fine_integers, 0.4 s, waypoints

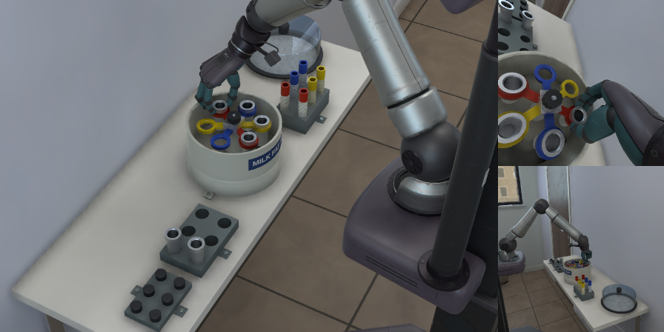R 595 -43 136, 3 -1 -100, 46 89 1, 27, tips 15 25 124, 23 67 125, 6 67 125, -10 43 56, -22 42 51. Base. Camera -320 1060 1365, 43 -56 -71, -80 -60 0
59495,-4269,13551,7365,30230,20,2734,1530,2469,12436,2300,6722,12497,576,6682,12483,-996,4315,5606,-2167,4169,5073,0,0,0

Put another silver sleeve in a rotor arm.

59420,-4189,15192,7376,30252,-23,3372,1509,2059,12480,2338,7138,12511,581,7098,12499,-1008,4342,5594,-2098,4085,5144,0,-1,0
